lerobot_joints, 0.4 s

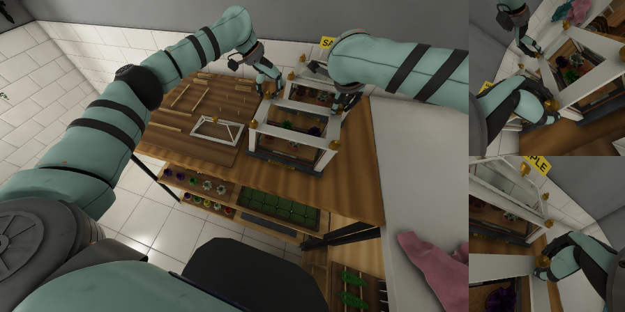R joints 101 40 -80 82 102 -119 147, 616 -118 151, 0 0 -100, 72 -69 0, 27, tips 12 20 105, 18 60 105, 3 59 105. L joints 88 42 -59 58 135 -86 -26, 631 103 150, 0 0 -100, -15 99 0, 28, tips 13 -19 104, 20 -59 105, 5 -59 105. Torso joints 205. Base. Head 20 47. Camera 157 28 493, 50 23 -83, 34 -94 -6
{"right_j1.pos": 100.7, "right_j2.pos": 39.8, "right_j3.pos": -79.6, "right_j4.pos": 82.2, "right_j5.pos": 102.2, "right_j6.pos": -119.2, "right_j7.pos": 146.7, "right_grip.pos": 34, "right_thumb_x.pos": 12.0, "right_thumb_y.pos": 19.7, "right_thumb_z.pos": 104.5, "right_index_x.pos": 17.7, "right_index_y.pos": 60.0, "right_index_z.pos": 105.4, "right_middle_x.pos": 3.4, "right_middle_y.pos": 59.1, "right_middle_z.pos": 105.4, "left_j1.pos": 88.5, "left_j2.pos": 41.9, "left_j3.pos": -59.3, "left_j4.pos": 57.9, "left_j5.pos": 134.7, "left_j6.pos": -86.0, "left_j7.pos": -26.4, "left_grip.pos": 34, "left_thumb_x.pos": 12.7, "left_thumb_y.pos": -18.9, "left_thumb_z.pos": 104.5, "left_index_x.pos": 20.1, "left_index_y.pos": -59.2, "left_index_z.pos": 105.3, "left_middle_x.pos": 5.3, "left_middle_y.pos": -59.0, "left_middle_z.pos": 104.9, "t1.pos": 204.6, "forward.pos": 0.0, "left.pos": 0.0, "turn_left.pos": 0.0, "pan.pos": 20.1, "tilt.pos": 47.0}

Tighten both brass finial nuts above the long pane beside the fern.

{"right_j1.pos": 99.0, "right_j2.pos": 41.3, "right_j3.pos": -77.6, "right_j4.pos": 84.7, "right_j5.pos": 98.3, "right_j6.pos": -116.1, "right_j7.pos": 140.1, "right_grip.pos": 33, "right_thumb_x.pos": 11.4, "right_thumb_y.pos": 19.5, "right_thumb_z.pos": 104.7, "right_index_x.pos": 17.6, "right_index_y.pos": 60.0, "right_index_z.pos": 105.5, "right_middle_x.pos": 3.5, "right_middle_y.pos": 59.4, "right_middle_z.pos": 105.4, "left_j1.pos": 89.0, "left_j2.pos": 44.9, "left_j3.pos": -62.9, "left_j4.pos": 63.3, "left_j5.pos": 132.1, "left_j6.pos": -79.0, "left_j7.pos": -21.0, "left_grip.pos": 33, "left_thumb_x.pos": 13.1, "left_thumb_y.pos": -18.8, "left_thumb_z.pos": 104.6, "left_index_x.pos": 20.1, "left_index_y.pos": -58.9, "left_index_z.pos": 105.3, "left_middle_x.pos": 5.2, "left_middle_y.pos": -59.7, "left_middle_z.pos": 104.9, "t1.pos": 204.2, "forward.pos": 0.0, "left.pos": 0.0, "turn_left.pos": 0.0, "pan.pos": 20.0, "tilt.pos": 47.0}
